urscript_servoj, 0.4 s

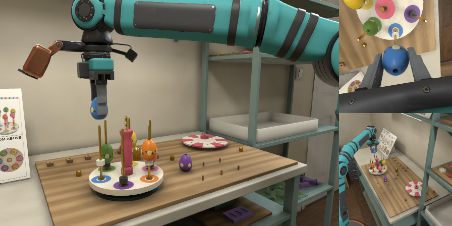R joints -63 10 74 0 96 -45, 376 618 231, 0 -1 -100, -95 -31 0, 41. Base. Camera -261 583 318, 96 -22 -16, -22 -98 1
servoj([-1.1010, 0.1787, 1.2899, -0.0056, 1.6736, -0.7844])
rq_move(159)
set_base([0.000, 0.000, 0.0000])

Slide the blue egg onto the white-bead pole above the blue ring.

servoj([-1.1024, 0.1766, 1.3183, -0.0037, 1.6439, -0.7835])
rq_move(171)
